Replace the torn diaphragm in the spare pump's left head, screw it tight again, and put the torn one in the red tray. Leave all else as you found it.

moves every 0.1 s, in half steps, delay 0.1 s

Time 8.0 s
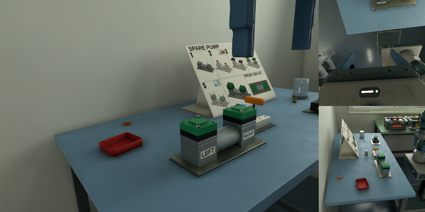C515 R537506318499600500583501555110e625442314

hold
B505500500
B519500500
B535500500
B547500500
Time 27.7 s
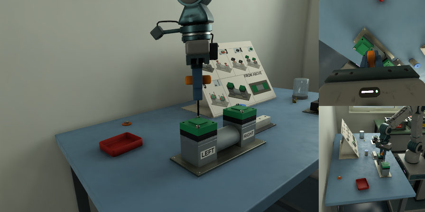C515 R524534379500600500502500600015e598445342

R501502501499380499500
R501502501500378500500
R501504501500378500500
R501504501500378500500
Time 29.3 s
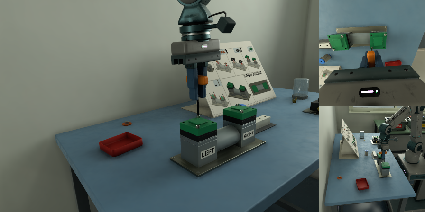C515 R524534379501600500420500440015e598445344

R501486501501566501500
R500492500501598501500
R500498500500616500500
R500500500501620499500
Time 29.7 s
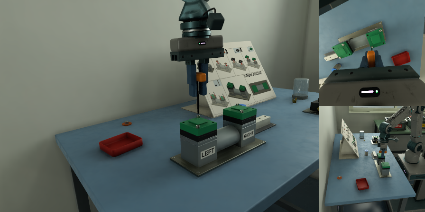C515 R524532379500600500403500476015e599445343

R500500500501622499500
R500500500503622500500
R500500500501622501500
R500500500500620500500
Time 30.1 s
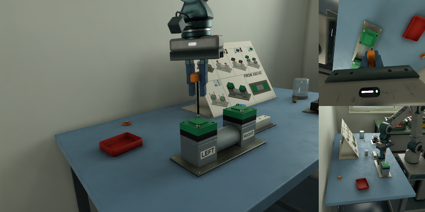C515 R524532379500600500417500556015e599445343

R500500500500620500500
R500500500500622500500
R500500500501622501500
R500500500501622501500
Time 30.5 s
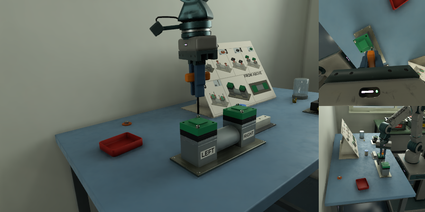C515 R524532379500600500485500599015e598445342

R500500500500622500500
R500500500500622500500
R500498500500620500500
R500500500501620499500
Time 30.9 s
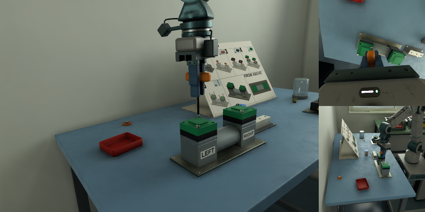C515 R524532379500600500564500577015e598445341

R500500500501622499500
R500500500501622501500
R500498500501622501500
R503498500501620501500
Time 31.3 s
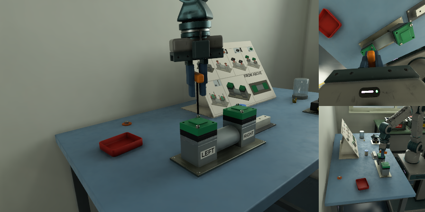C515 R524532379500600500600500504015e598445341

R500500500500620500500
R500500500501622501500
R500500500501622501500
R501500501501616499500
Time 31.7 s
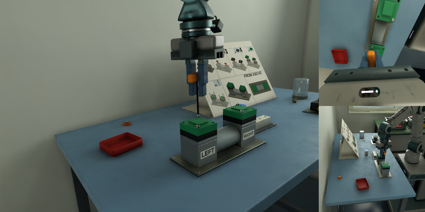C515 R524532379500600500570500429015e597445340

R500502500500590500500e492502490
R500504500500560500500
R500508497500534500500
R501512501500522500500
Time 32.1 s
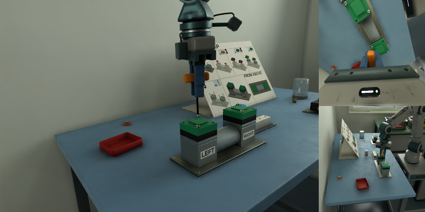C515 R524532379500600500514500401015e597445339

hold
R500504500
hold
hold
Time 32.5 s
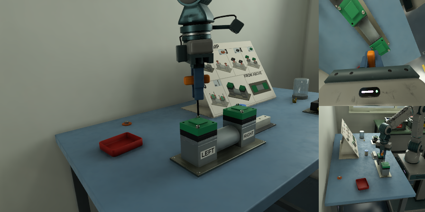C515 R524534379500600500504500400015e596445339

R500502500500454500500
R500502500500408500500
R500502500500380500500
R500502500500378500500
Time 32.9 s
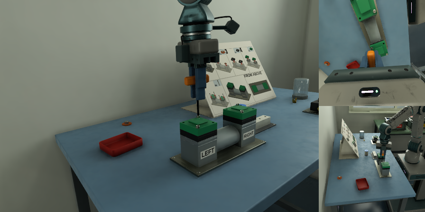C515 R524534379500600500541500409015e596445339

R500502500499376499500
R500502500499376499500
R500502500499376499500
R500502500499378499500
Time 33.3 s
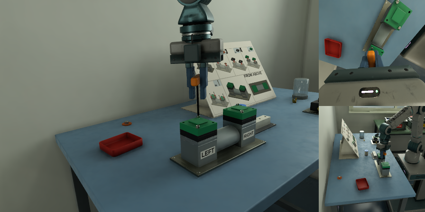C515 R524534379500600500595500470015e597445340

R500502500499378499500
R501502501499378499500
R501502501500378500500
R501502501500378500500
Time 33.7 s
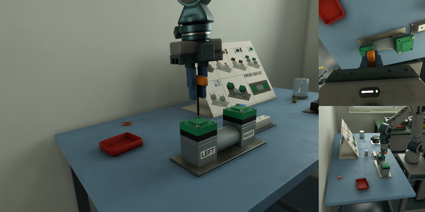C515 R524534379500600500586500551015e597445341

R501502501499378499500
R501502501499378499500
R501502501499378499500
R501502501500378500500
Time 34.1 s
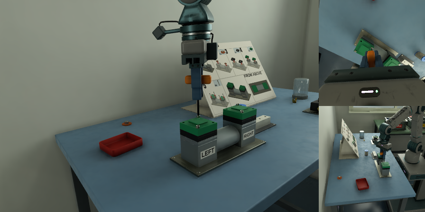C515 R524534379500600500520500598015e598445342

R500502500501378499500
R501504501501380499500
R501504501500392500500
R501504501499406499500
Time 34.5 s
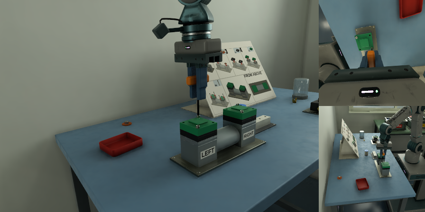C515 R524534379500600500441500581015e598445343

R501504501500422500500
R501504501501438499500
R501504501500462500500
hold
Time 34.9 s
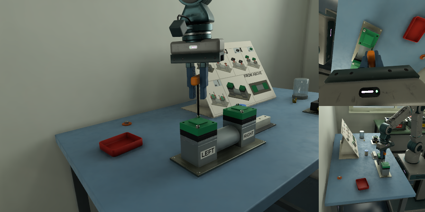C515 R524534379500600500409500542015e599445343

hold
hold
R501494501501512499500
R501488501501530499500
R501486501501566499500
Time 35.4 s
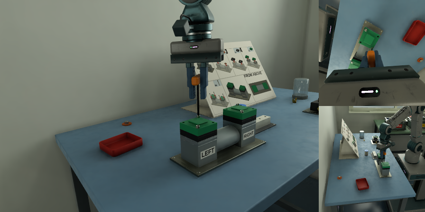C515 R524533379500600500409500541015e599445343

R500494500500598500500
R499500499500616500500
R500500500500620500500
R500498500501622501500
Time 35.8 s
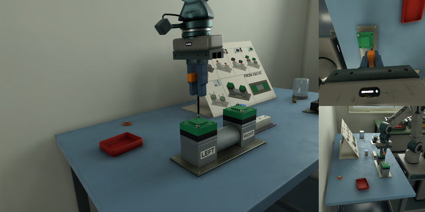C515 R524532379500600500447500585015e599445343

R500498500501622501500
R500500500501620499500
R500500500500620500500
R500500500500622500500
